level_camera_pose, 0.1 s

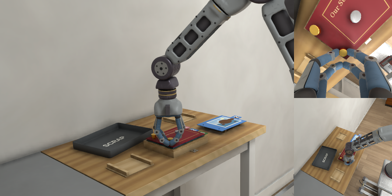R 51 436 1155, 1 100 0, 100 -1 -9, 15, tips 18 -15 146, 18 16 146, -18 5 143, -18 -7 143. Base. Camera 492, -1 24 97, 100 6 0
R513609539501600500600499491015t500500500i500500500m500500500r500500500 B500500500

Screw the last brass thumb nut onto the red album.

R512609539500600500597499478002t500499500i500499500m500501500r500499500
